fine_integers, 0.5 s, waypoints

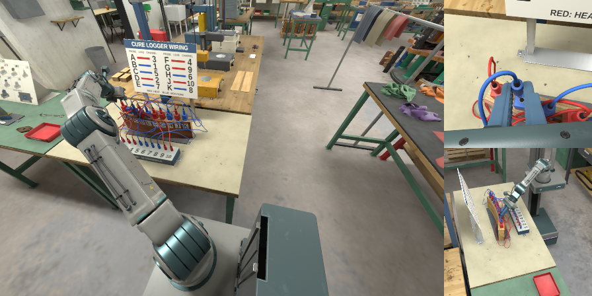R 636 -575 230, 19 -68 -71, -96 -26 -1, 12. Base. Head -77 47. Camera -58 72 680, 15 -66 -73, -97 -22 0
63605,-57500,22961,20228,-15525,8410,1247,0,0,0,-13441,8208

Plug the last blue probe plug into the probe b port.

63383,-57414,20761,20153,-15523,8448,47,-20,-12,0,-13433,8208
